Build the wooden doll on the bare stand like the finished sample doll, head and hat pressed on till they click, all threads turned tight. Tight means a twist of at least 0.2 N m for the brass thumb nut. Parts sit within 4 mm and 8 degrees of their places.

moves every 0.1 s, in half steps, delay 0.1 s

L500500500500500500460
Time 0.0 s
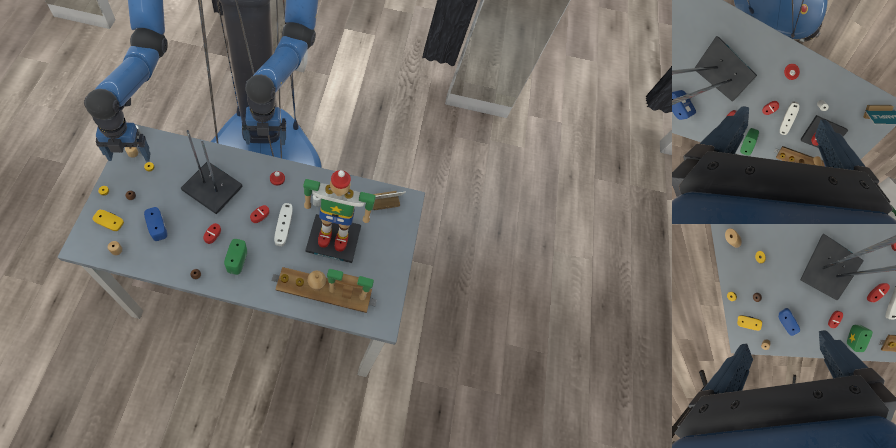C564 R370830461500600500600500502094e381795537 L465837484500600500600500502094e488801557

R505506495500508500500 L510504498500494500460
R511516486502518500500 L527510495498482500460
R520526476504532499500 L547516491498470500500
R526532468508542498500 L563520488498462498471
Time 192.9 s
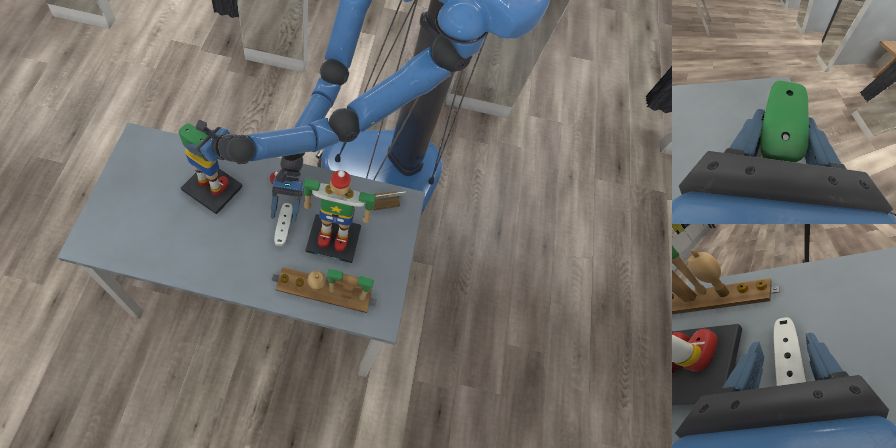C564 R477898448487556418401500515060e517853569 L413840483433556549558499581054e524819488

L502534501
L500518500
L502508501
hold
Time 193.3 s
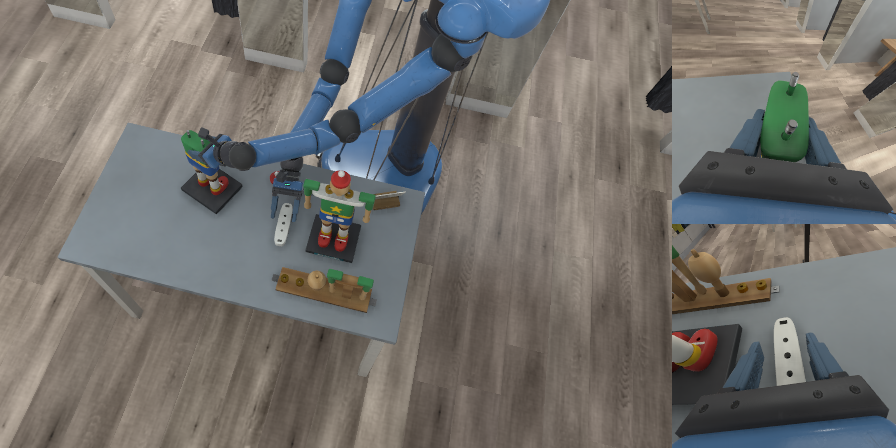C564 R477897449487556418401500515060e517853569 L413846483433556549558499581054e524820488

hold
hold
R500514500 L500498500
R499530502
R499534502
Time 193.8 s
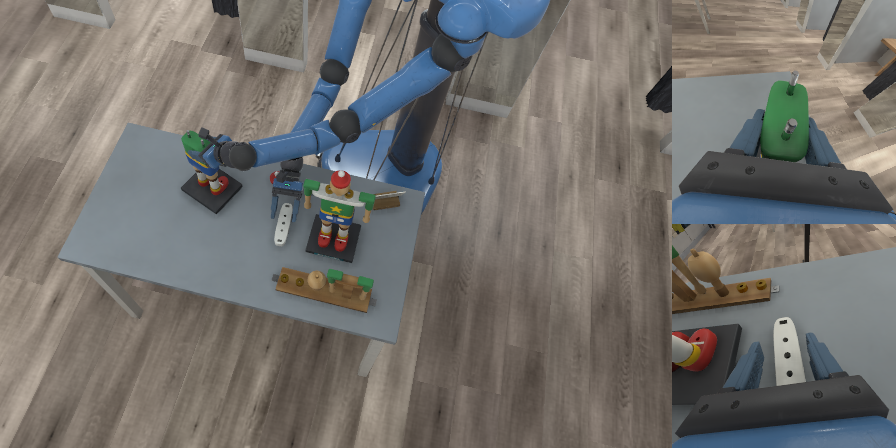C564 R477899448487556418401500515060e517853569 L413846483433556549558499581054e524821488

R500528500
R500520500
R502514501
R501508503
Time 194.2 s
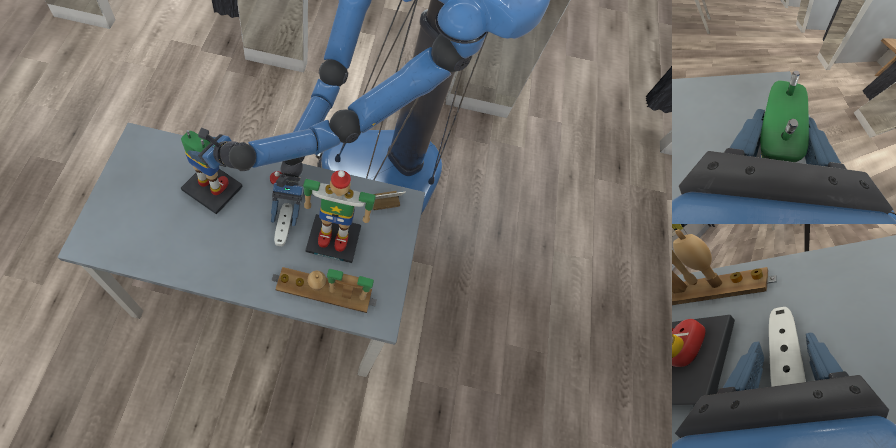C564 R477905448487556418401500515060e517852567 L413846483433556549558499581054e524820488

hold
hold
R500498500500500500460
R500498500500500500460
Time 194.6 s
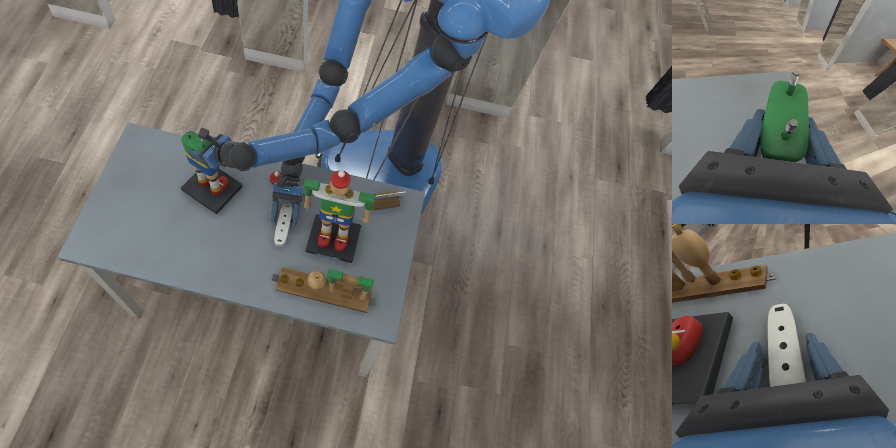C564 R477906449487556418401500515060e517852567 L413846483433556549558499581054e524820488

R502498501500500500460
R502500501500500500460
R502504501500500500490
R502504501500500500490
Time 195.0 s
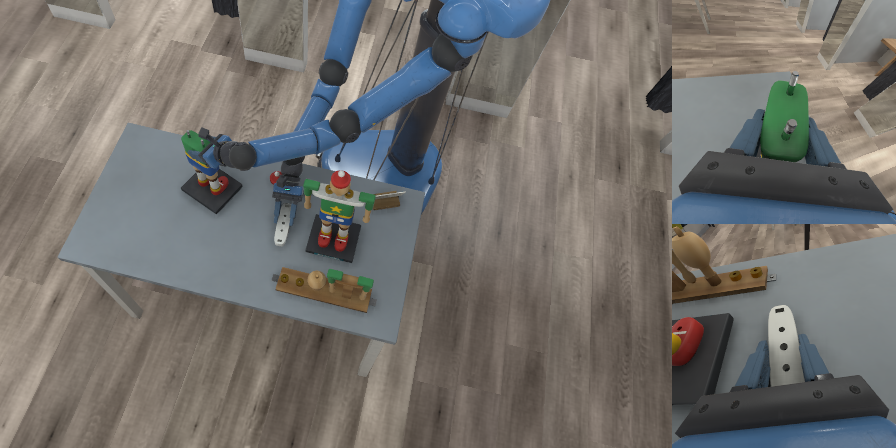C564 R477906449487556418401500515041e516852567 L413846483433556549558499581054e524820488

R502504501500500500490
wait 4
L500498500498500499510
L500498500498500499508
hold
